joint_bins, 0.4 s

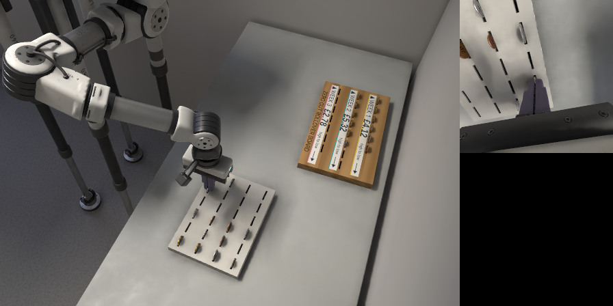R joints 93 106 -107 127 -86 67 114, 557 -208 37, 0 1 -100, -99 -11 0, 1. Torso joints 608. Base. Camera 897 -682 978, -30 51 -81, 86 51 0

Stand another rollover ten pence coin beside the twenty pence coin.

122 137 145 127 146 137 130 0 128 128 128 128
